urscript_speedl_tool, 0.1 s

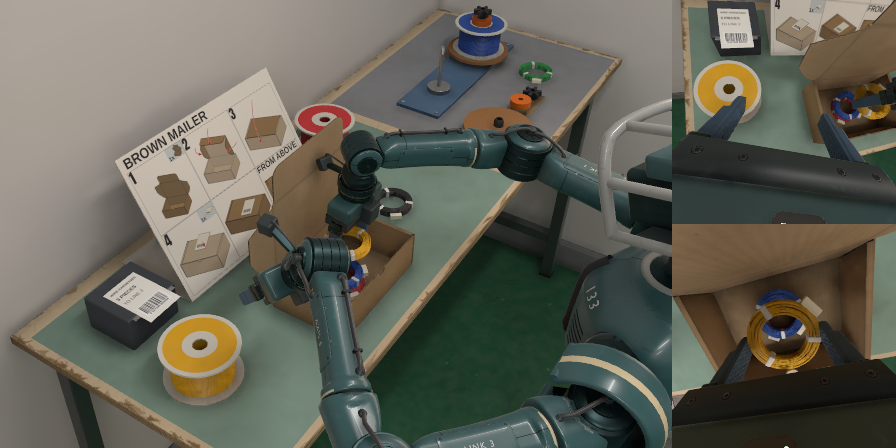R 31 1011 1181, -9 99 7, 56 0 83, 86. L -91 919 969, -38 74 56, 81 -3 59, 95. Base. Camera 1121, 0 63 77, 100 -1 0

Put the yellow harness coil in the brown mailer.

speedl(in_tool([0.001, -0.010, 0.145, 0.00, 0.00, 0.00]), a=5) # right
rq_move(93) # right
speedl(in_tool([0.151, 0.108, 0.128, -0.13, 0.35, 0.22]), a=5) # left
rq_move(34) # left
set_base([0.000, 0.000, 0.00])
